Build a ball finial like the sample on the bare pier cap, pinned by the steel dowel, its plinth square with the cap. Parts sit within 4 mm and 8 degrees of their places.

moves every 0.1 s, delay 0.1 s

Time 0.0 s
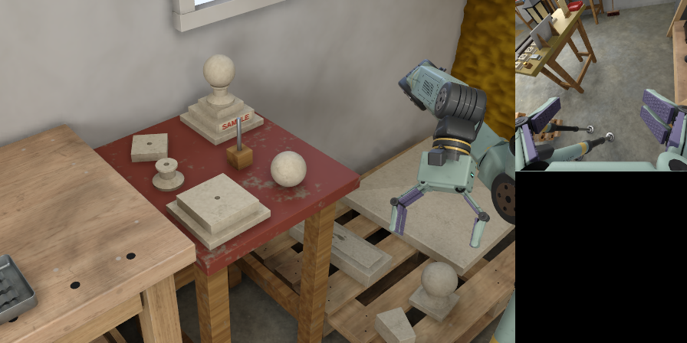C536 R575663425476567430418524552120e600656551

hold
B501502500
B504507500
B508513500
B512520500
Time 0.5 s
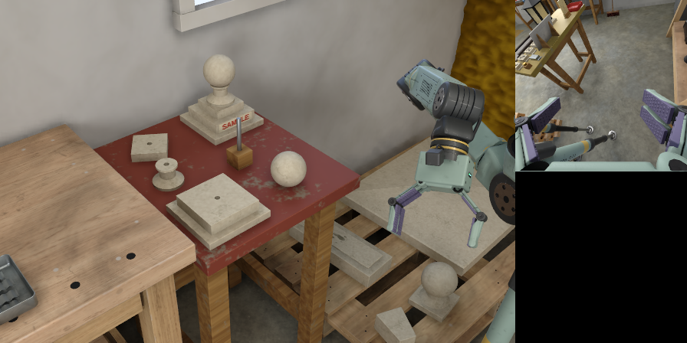C536 R573663425475567430418524552120e599656551

B516526500
B519530500
B521535500
B523538500
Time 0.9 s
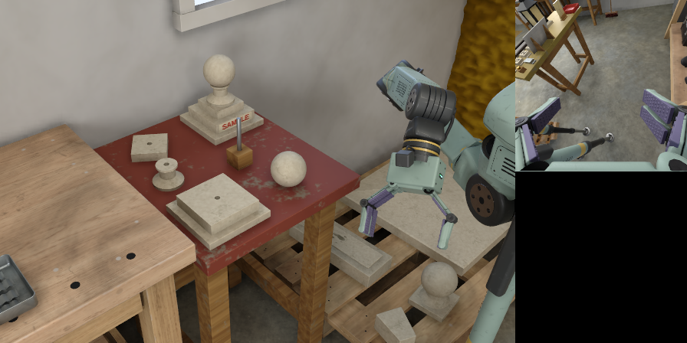C536 R559663424476567430418524552120e587656550

B524539500
B524540500
B524540500
B523538500
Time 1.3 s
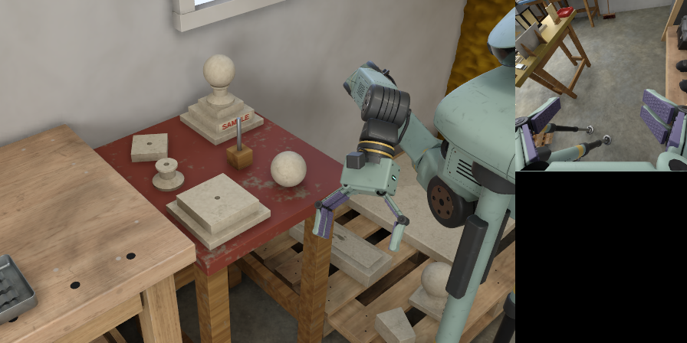C536 R539663423476567430418524552120e567656549

B522536500
B520533500
B517528500
B514522500
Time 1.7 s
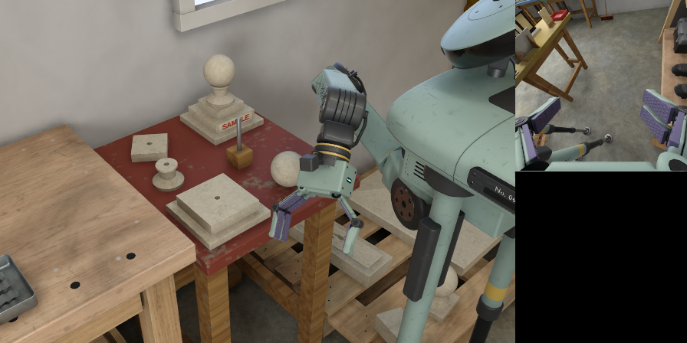C536 R521663421476567430418524552120e548656547

B510516500
B506510500
hold
hold
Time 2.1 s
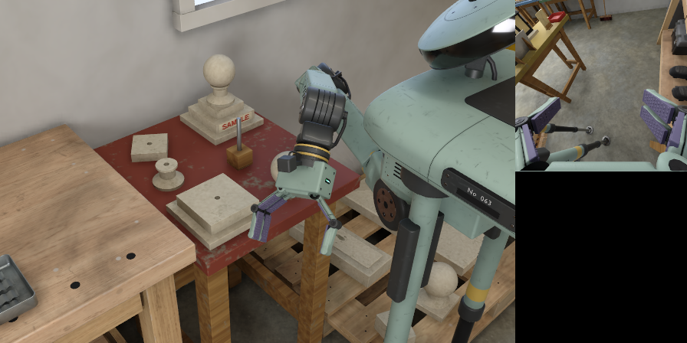C536 R514663421476567430418524552120e539656547

hold
hold
hold
hold
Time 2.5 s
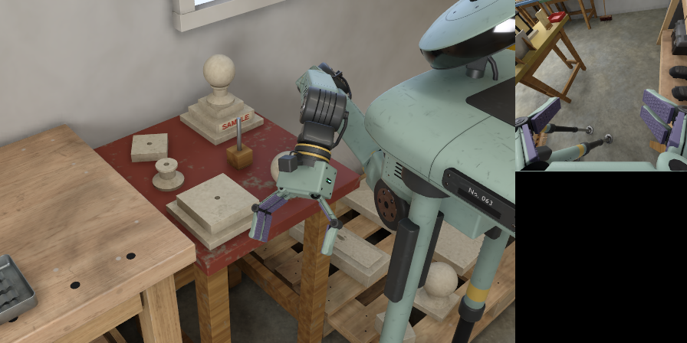C536 R514663421476567430418524552120e540656547

R494502511500505499500
R486505523501510498500
R479508535501515497500
R475509543502519496500
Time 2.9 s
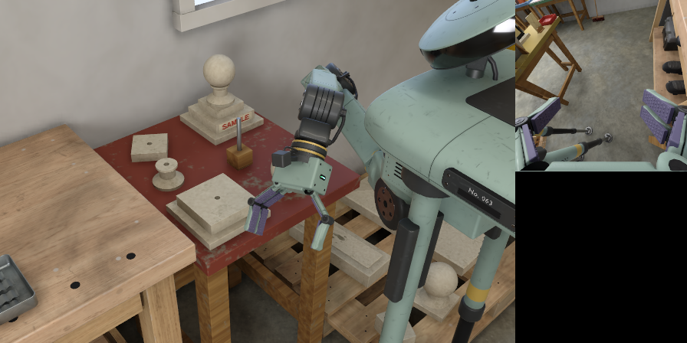C536 R510664428470568433424525560120e544658549

R473510547502521495500
R472510547502521495500e535505509
R471511549503522496500e532502506
R472511549503522496500
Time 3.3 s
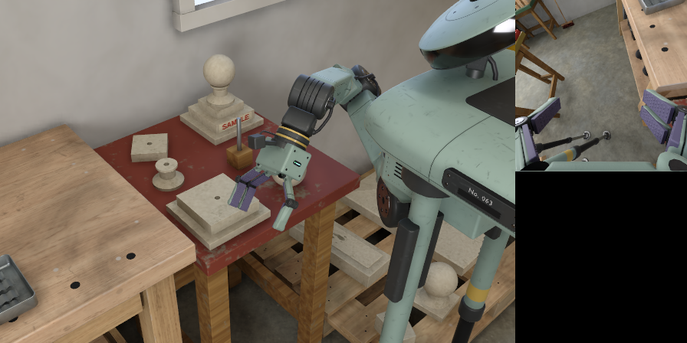C536 R498669448457572446448529580120e560661554

R472510548502522496500
R472510549503522495500
R472510548503521495500
R472511549503522496500
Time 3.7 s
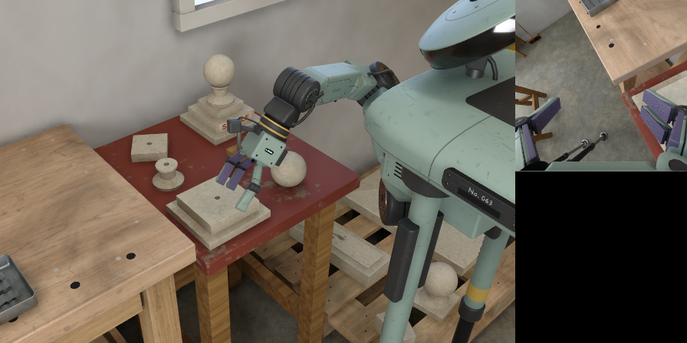C536 R486674469448577464478529593120e572660555

R472511549503522496500e508488498
R472510548503521496500
R472510548502521496500
R473510548502522496500
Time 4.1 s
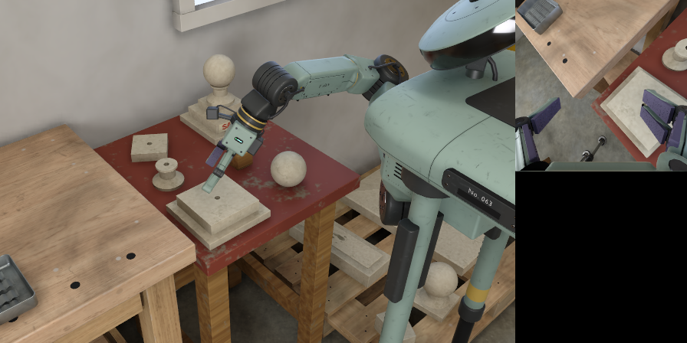C536 R474678490445582483510526596120e576655554

R472511549503522496500
R472511548503522496500
R473510548503522496500
R473510547503521496500
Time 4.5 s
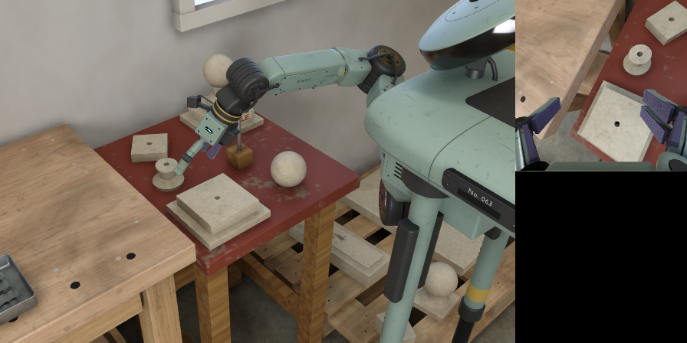C536 R462683512449586503542522588120e573648553

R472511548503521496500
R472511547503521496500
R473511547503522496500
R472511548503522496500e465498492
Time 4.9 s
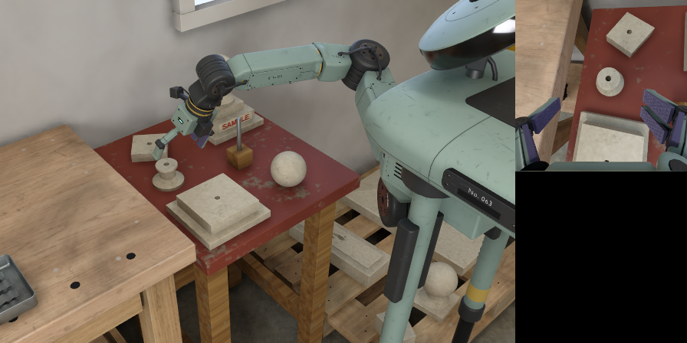C536 R451688533459589521569515571120e563643550

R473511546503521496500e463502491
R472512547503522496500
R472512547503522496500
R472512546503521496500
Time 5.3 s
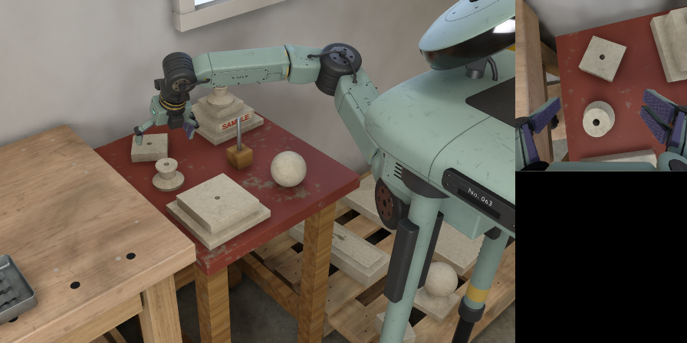C536 R439694554475590534589508545120e547643546

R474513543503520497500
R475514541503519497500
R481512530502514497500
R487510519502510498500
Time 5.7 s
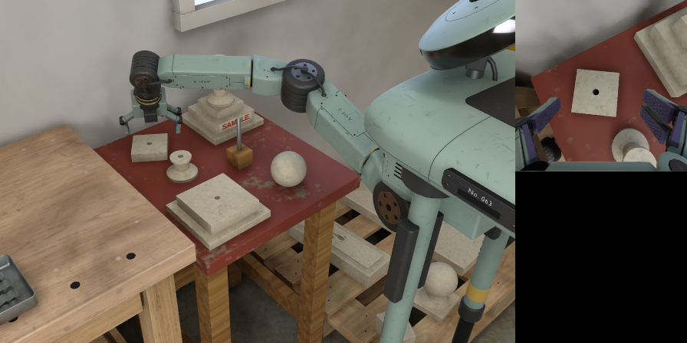C536 R429700573492591541598501518120e526649537

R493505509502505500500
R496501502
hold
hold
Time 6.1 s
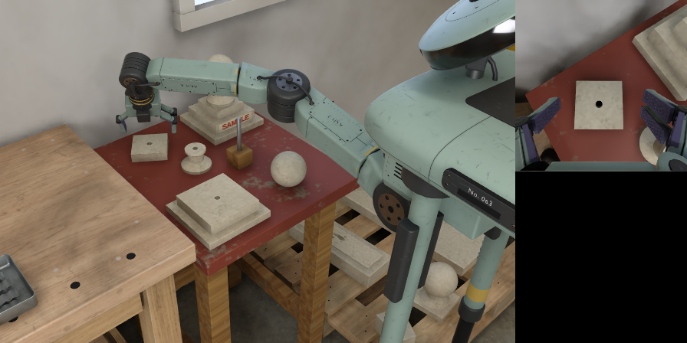C536 R427702576495590543599500511120e518653532

hold
hold
hold
R499508498
R498517497501500500493
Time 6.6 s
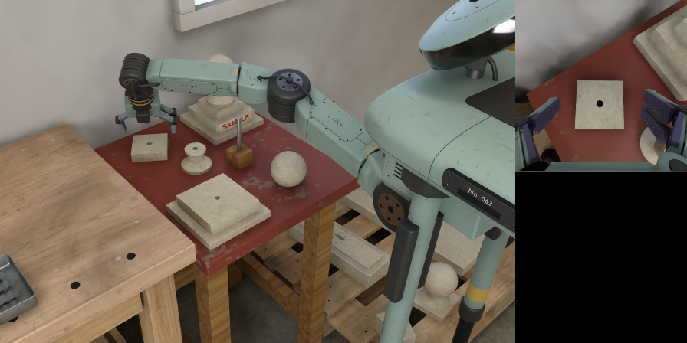C536 R427702576495590543599500511120e518653532

R498524497
R498526498500500500483
R499521499
R500515499
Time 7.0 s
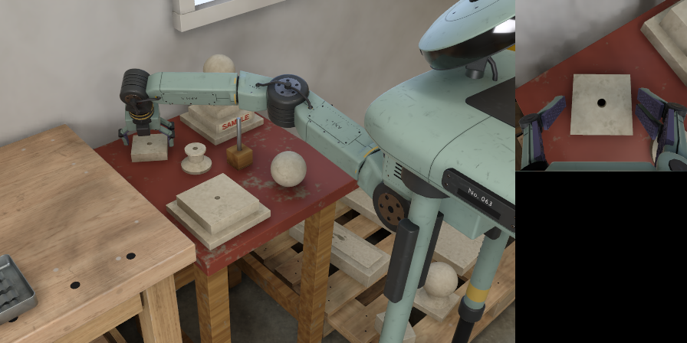C536 R426712575495590544599500511104e518657533

R500507500
hold
hold
R500500499500500500474
hold
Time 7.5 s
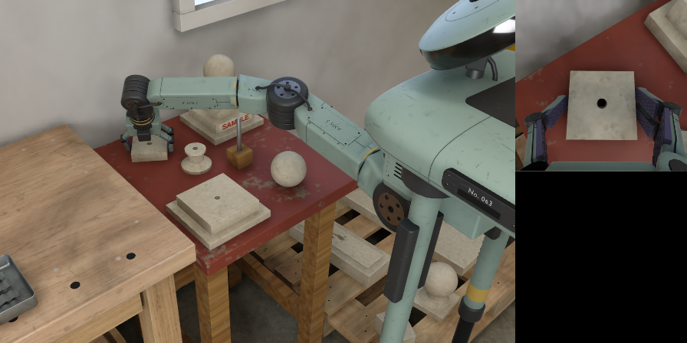C536 R426715575495590544599500511103e518659534

hold
hold
R499500500
hold
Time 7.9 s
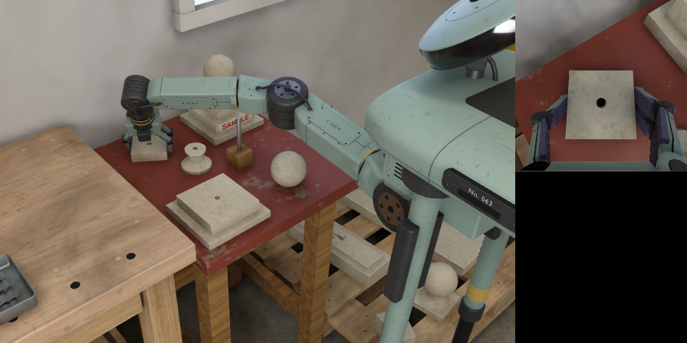C536 R426715575495590544599500511096e518659534

hold
hold
hold
hold
R500489500500499500500
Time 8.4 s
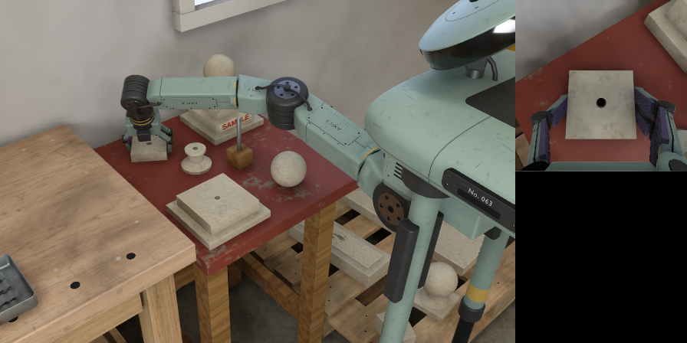C536 R426715575495590544599500511095e518659534

R502477498500498500500
R507464491500495500500
R513459483500492500500
R520463475500492500500
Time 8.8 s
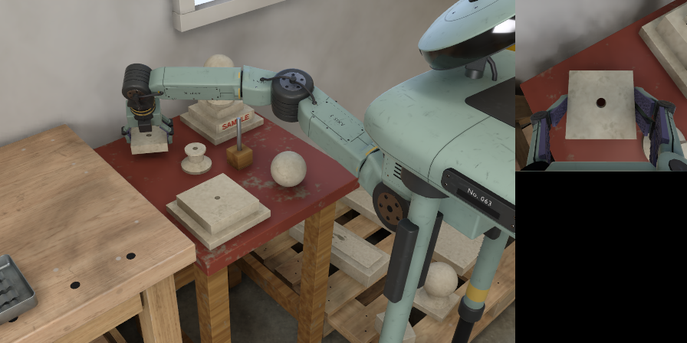C536 R428705572493590544599500517095e521654535

R526471468500492500500
R529479463500491500500
R530485461499491499500e532496516
R531490460499491499500e528502515
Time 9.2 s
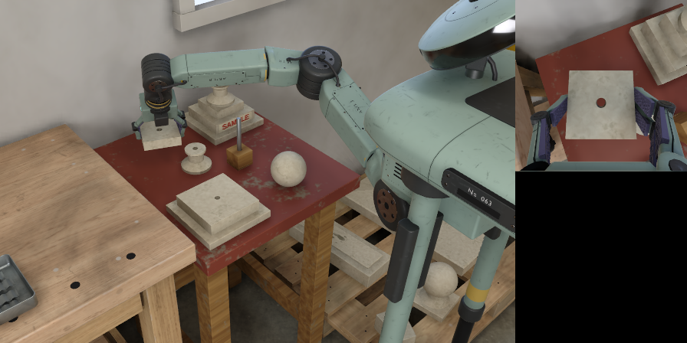C536 R439693558486589543595500530095e535643541

R531494459499491499500
R532496458500491499500
R532498460500492499500
R532501460499492499500
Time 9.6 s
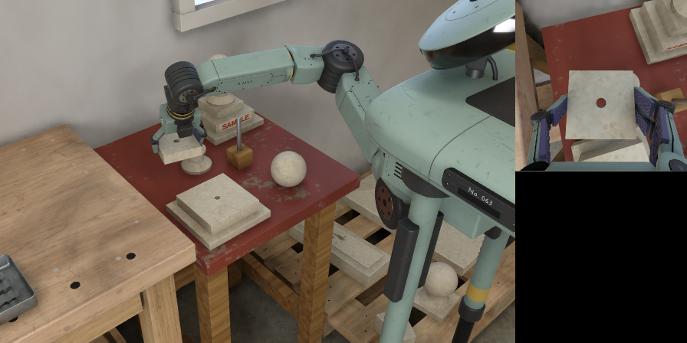C536 R454691538480589541590500544095e550641546

R531503459499491499500
R532505458499491500500e516509508
R531507459499491500500e510519510
R530510461499491499500e507515507
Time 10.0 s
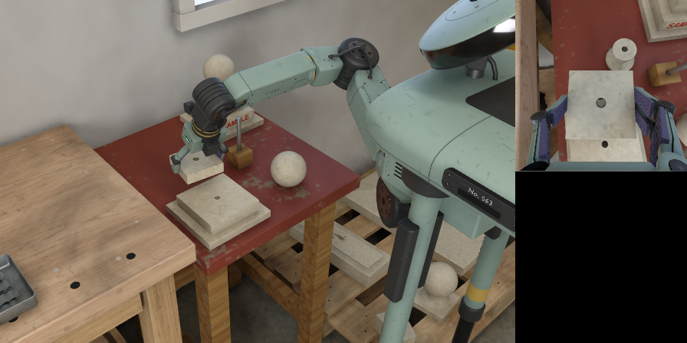C536 R466693523476589538584500554095e556641548

R526510466500492499500e505506503
R520510474500494499500
R512510484499496499500
R506506492
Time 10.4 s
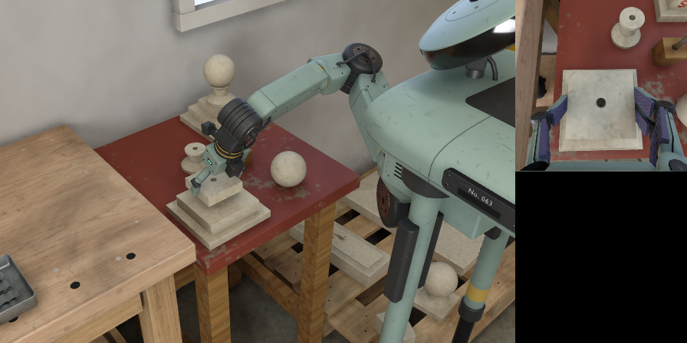C536 R476698510472590535578499563095e559645550

R502501497
hold
hold
hold
hold
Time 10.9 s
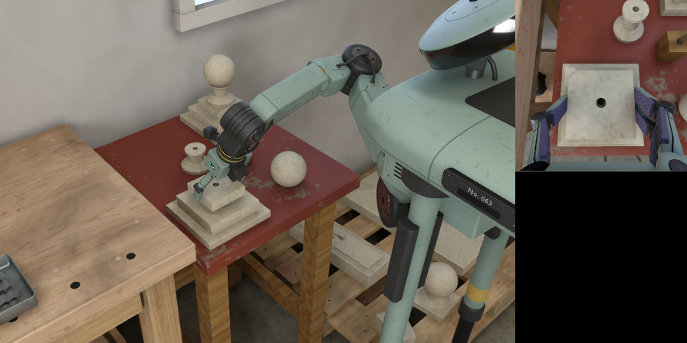C536 R477699509473590534577499564095e559646550

hold
R501502499
R501505498
R501507498
R501506499
R501503500
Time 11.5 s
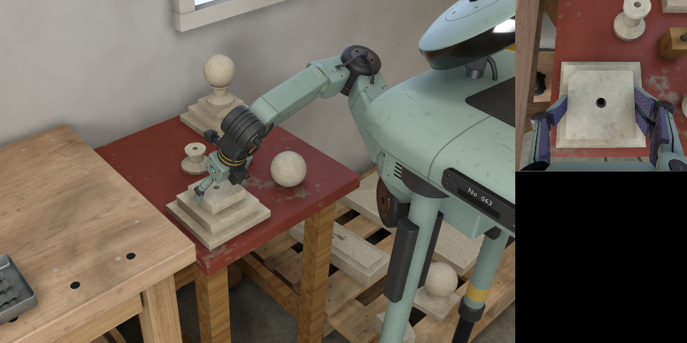C536 R477702508473590534577499564095e558647551

hold
hold
R500501500500500500510
R500500500
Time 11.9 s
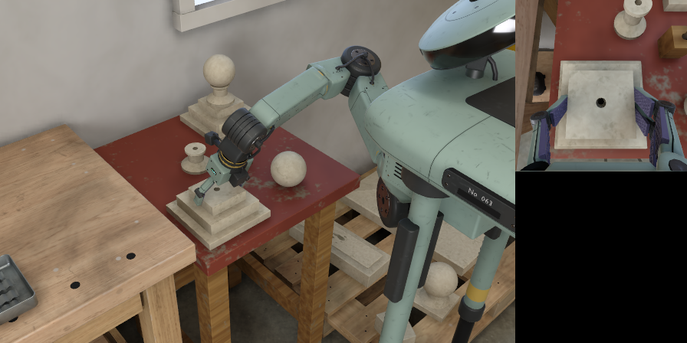C536 R477702508472590534577500564095e559647551

hold
hold
hold
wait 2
R500489500500500500512
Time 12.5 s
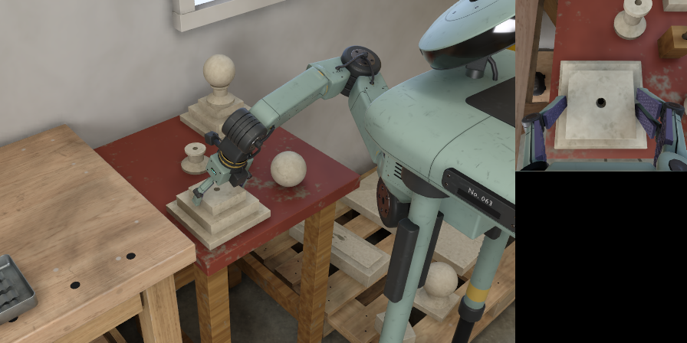C536 R477702508472590534577500564106e559647551

R499478503
R494474516500498500500
R489477531499496499496
R485482542499495499500
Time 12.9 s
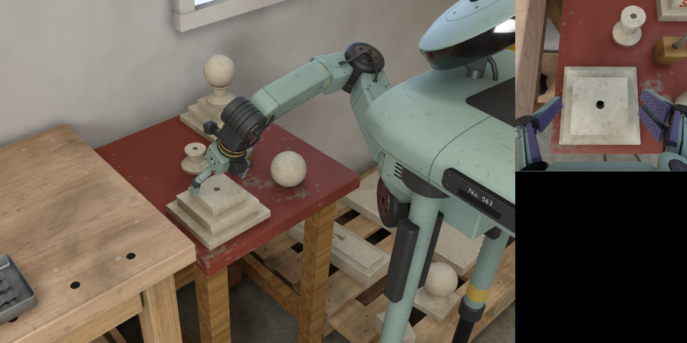C536 R476695511472590534576500565118e561645550

R484486546499495499478
R483491548500495500500
R483495548500494500475
R483498547500494500500
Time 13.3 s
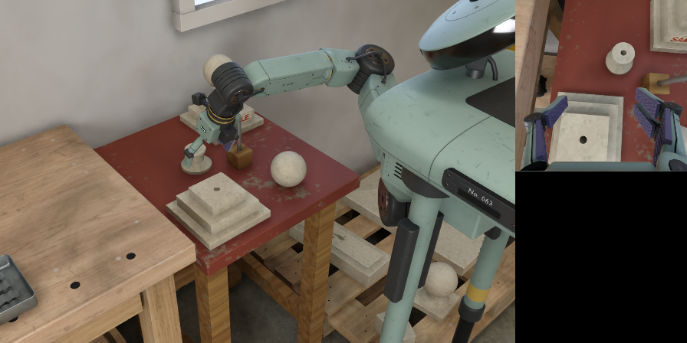C536 R469689530471591530571500570099e567647552

R483501547500495500492e500514504
R485508544500495500500
R486513538500495500500
R490516525500497500500
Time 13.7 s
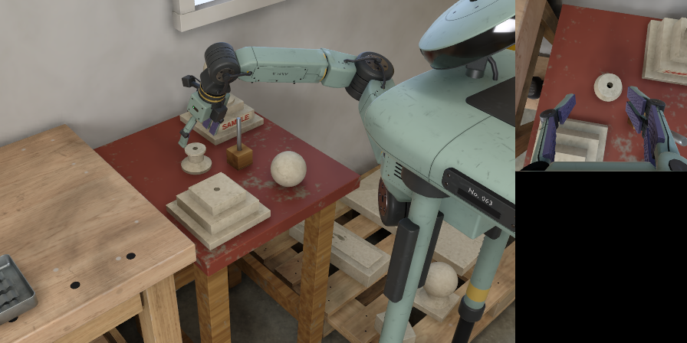C536 R462690553469592526564500577082e567654554

R495516512500498500500
R498511504
hold
hold
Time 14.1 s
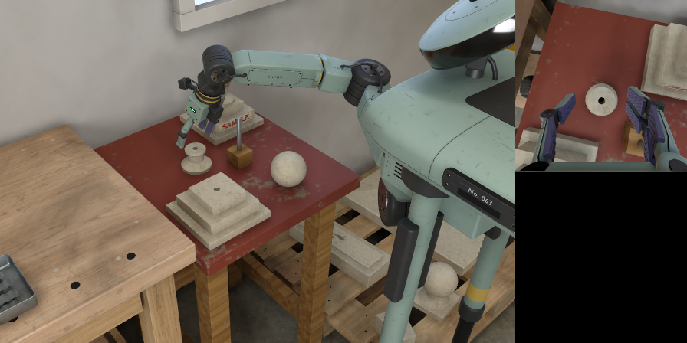C536 R460695558469592524562500579082e567657554

hold
hold
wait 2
R500507500
R500516500500500500490
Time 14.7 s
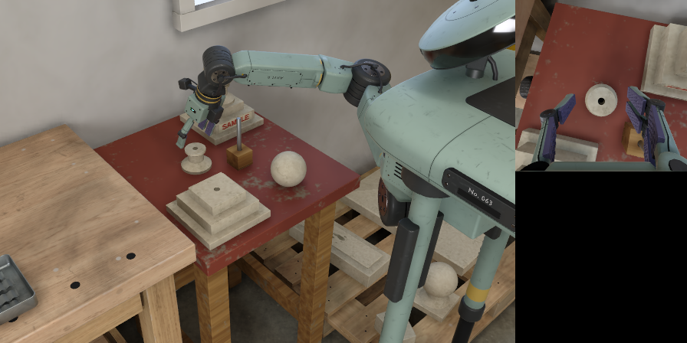C536 R460695558469592525562500579082e567657554

R500522500
R501522499500500500482
R501517500
R500512500
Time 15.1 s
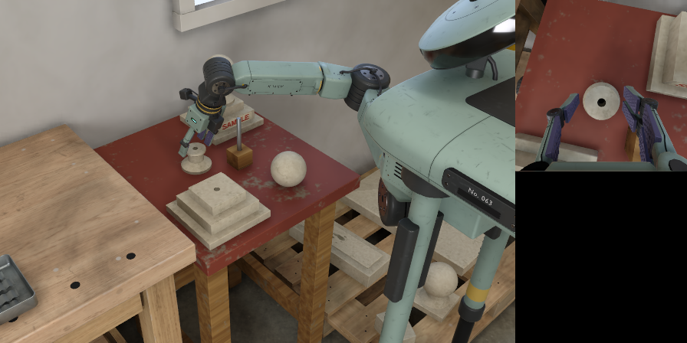C536 R460704558469592525562500579067e567661555

R500507500
hold
hold
R500499500500500500474
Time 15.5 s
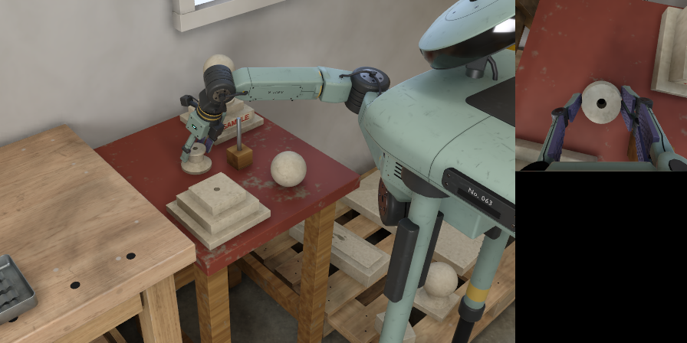C536 R460707558469592525562500579063e568663555

hold
R500500500
hold
hold
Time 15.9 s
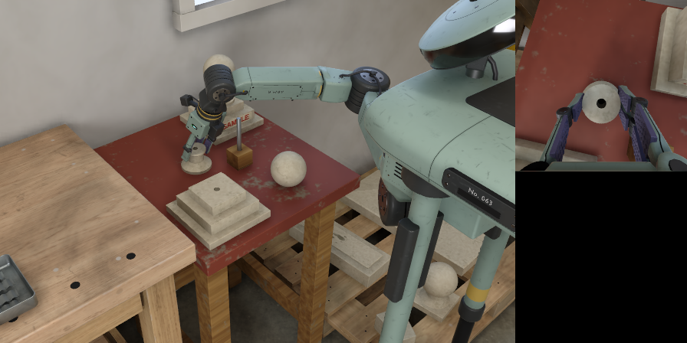C536 R460707558469592525562500579054e568663555

hold
hold
hold
R500488499500499500500
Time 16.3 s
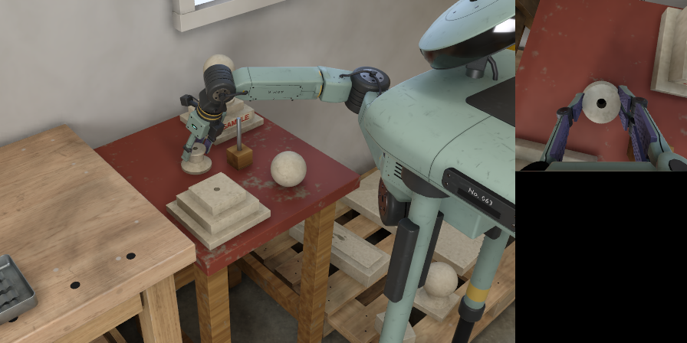C536 R460707558469592525562500579053e568663555

R501475497
R505463488500498500500
R508458476500497500500
R512460466500496500500
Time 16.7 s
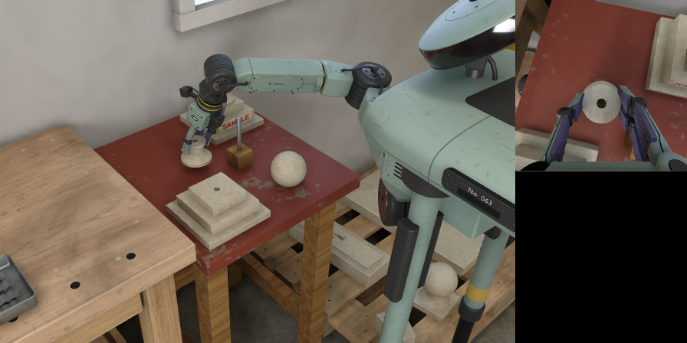C536 R460698555468592524560500580053e568658555

R514465459500496500500
R515474455500496500500
R516479452500496500500e501488497
R517484450500496500500e499490497
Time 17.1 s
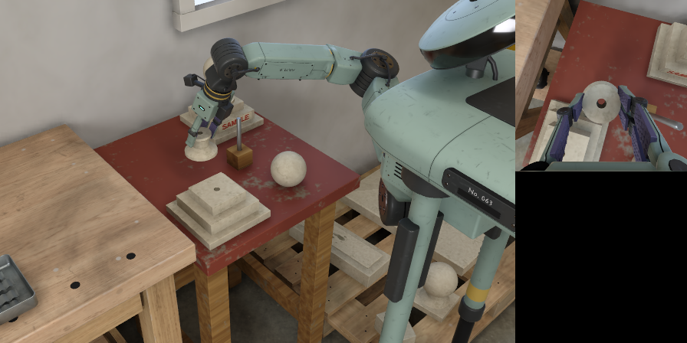C536 R466683539467592523556500583053e570649553

R517489450499496500500
R517498450499496499500
R516506455500497499500
R511512468500497500500
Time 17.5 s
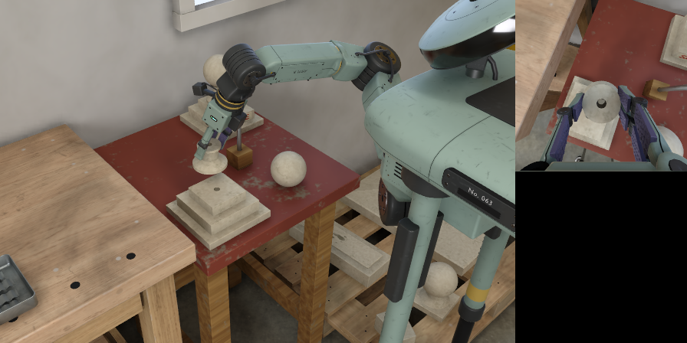C536 R474679517465591521551500586053e569645551

R506514483499498500500
R502510493
hold
hold
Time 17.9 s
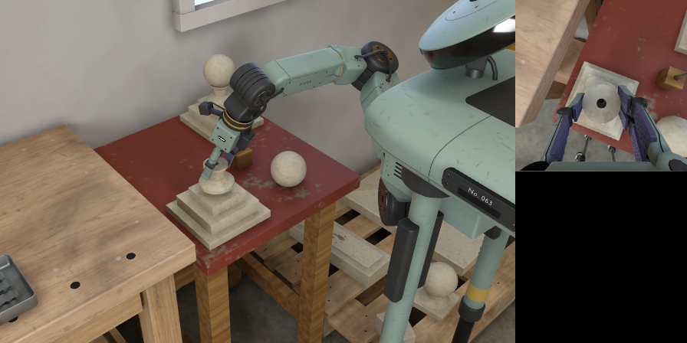C536 R477684508465592519549500587053e568645551

hold
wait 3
R500504500
R500509500
R501510500
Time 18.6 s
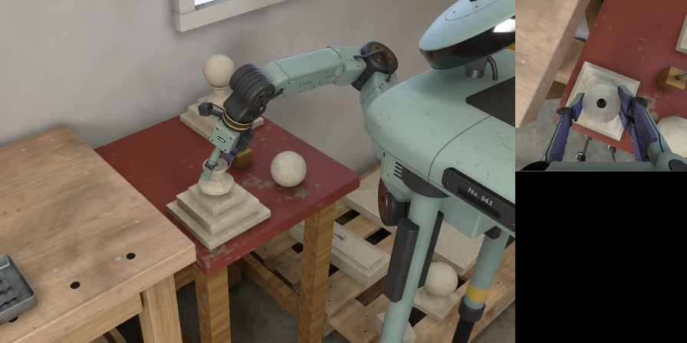C536 R477685508465592519549500587053e568645551

R501508500
hold
hold
R500501500500500500511
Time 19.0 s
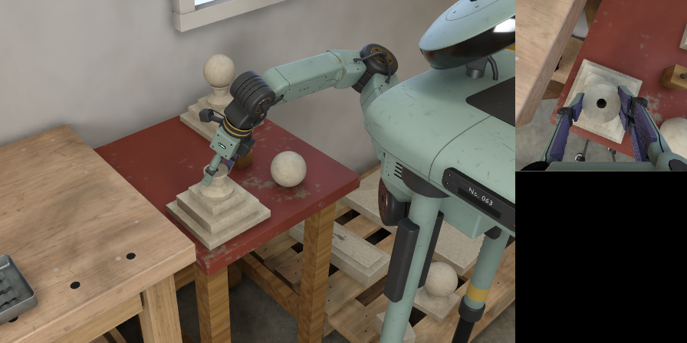C536 R477688508465592519548500588053e568647552

hold
hold
hold
R500499500
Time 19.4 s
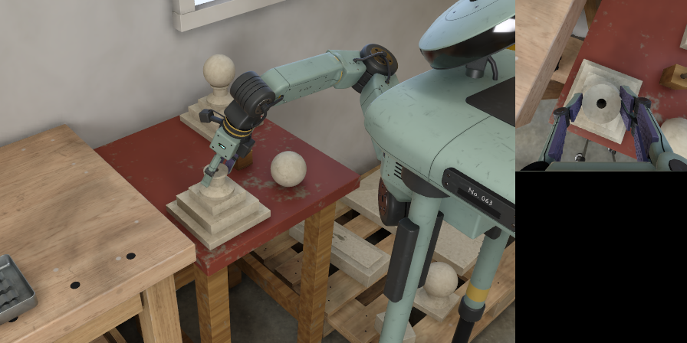C536 R477688508465592519548500588064e568647552

hold
hold
hold
R500489500500500500510
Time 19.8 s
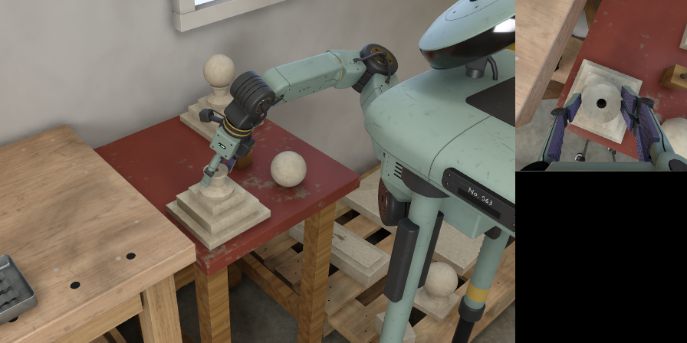C536 R477688508465592519548500588064e568647552

R500478503500500499512
R503473514498501497500e503495498
R506475526496502494497
R508480539495502492500
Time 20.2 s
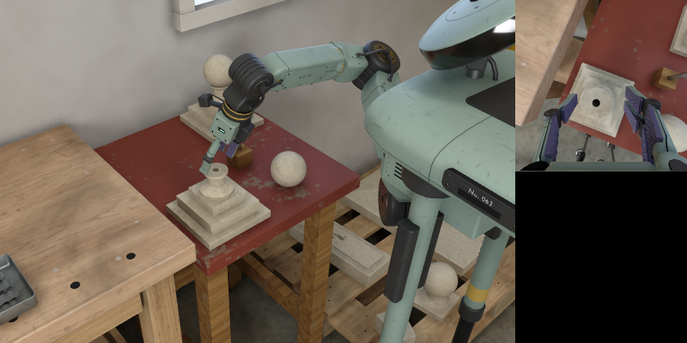C536 R478679512468593518549500587076e569644551

R510487546495503491479
R511492549495503491500
R511495549495503491479
R511497550495503491500e507496499
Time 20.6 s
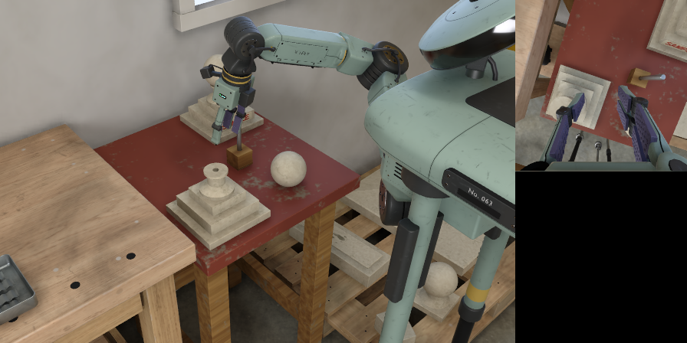C536 R482673532481598511553501585053e574645552

R511499550495503491487e506488496
R511501548495503491500
R509503543496503492500
R506507531497502494500
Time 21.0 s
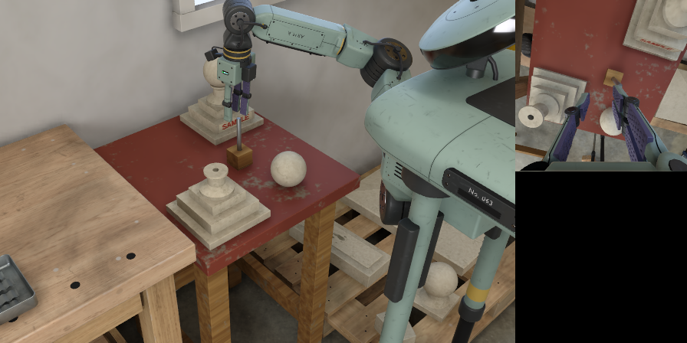C536 R488673555496600501557501582038e575643551

R504508519499501496500
R502506509
hold
R500501500500500500500
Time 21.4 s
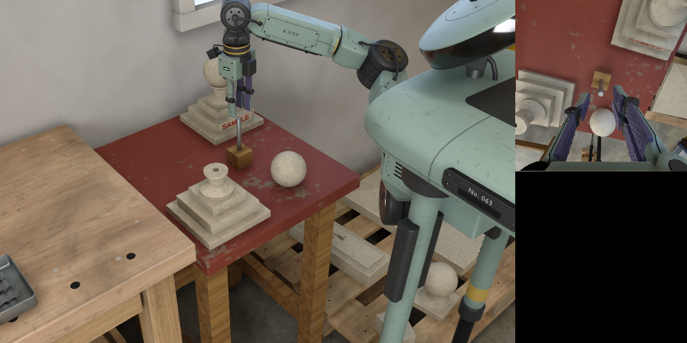C536 R489676561500600500558500582038e574644551

hold
hold
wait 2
R500510500500500500495
R500521500500500500481e504505502
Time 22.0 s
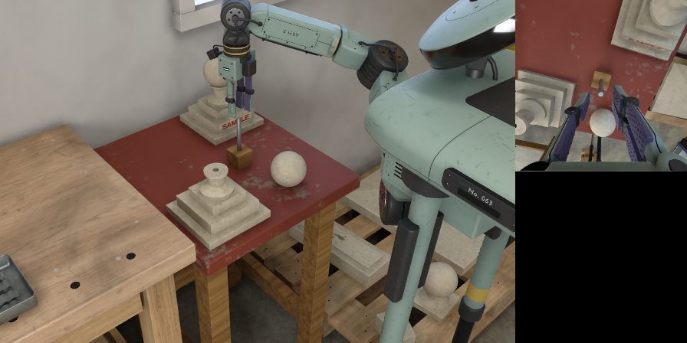C536 R489677561500600500557500582037e574645552

R500523500e505505502
R500517500e504503501
R500509499e502503501
R500503500
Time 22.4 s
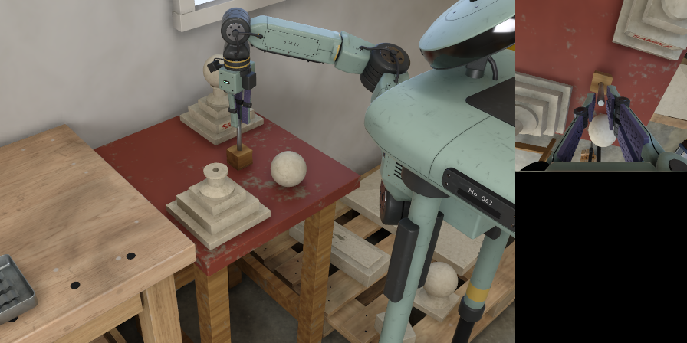C536 R489685560500600500557500582019e576647552

hold
R500500500500500500481
hold
hold
hold
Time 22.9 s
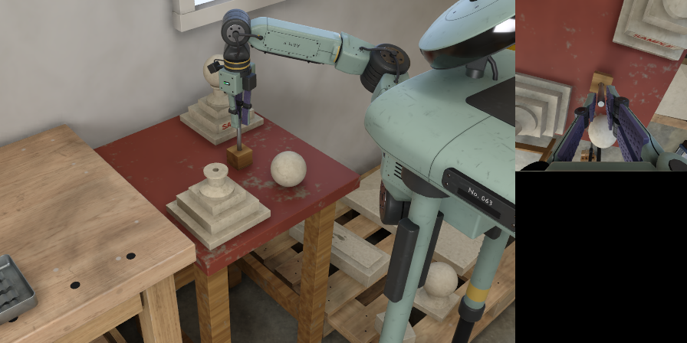C536 R489685560500600500557500582010e576647552

hold
hold
hold
hold
